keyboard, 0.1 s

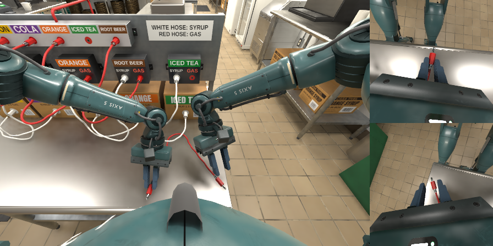R 112 430 224, 28 81 -51, -89 1 -46, 30. L -105 464 190, -8 82 -56, -99 -1 14, 14. Base. Head 0 46. Camera 513, 0 72 70, 100 0 0

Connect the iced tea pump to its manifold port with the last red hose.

R> f2 L> x14
